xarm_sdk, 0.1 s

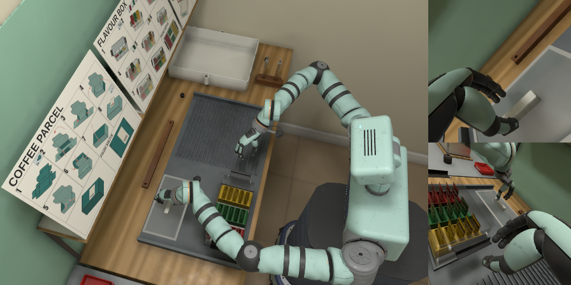R 492 -111 177, -17 30 -94, 86 50 0, 24, tips 13 21 105, 18 57 106, 3 58 105. L 742 106 69, 0 0 -100, -100 0 0, 36, tips 12 -15 104, 18 -63 105, 4 -64 105. Base. Camera 472 567 1343, 11 -51 -85, -97 -26 2
right.set_servo_cartesian([491.7, -110.9, 177.5, 180.0, -20.0, 120.2])
right.set_gripper_position(250)
right.move_thumb(13.2, 21.3, 104.7)
right.move_index(17.7, 57.5, 105.5)
right.move_middle(3.2, 57.9, 105.4)
left.set_servo_cartesian([742.2, 106.1, 68.6, -179.8, 0.1, -89.8])
left.set_gripper_position(377)
left.move_thumb(12.4, -15.1, 104.2)
left.move_index(18.2, -63.2, 105.3)
left.move_middle(3.6, -63.6, 105.3)
base.move(0.0, 0.0, 0.0)

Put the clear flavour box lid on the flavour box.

right.set_servo_cartesian([491.4, -110.8, 177.6, 180.0, -20.0, 120.2])
right.set_gripper_position(253)
right.move_thumb(13.3, 21.2, 104.7)
left.set_servo_cartesian([742.3, 105.6, 68.4, -179.8, 0.2, -89.8])
left.move_thumb(12.5, -15.0, 104.3)
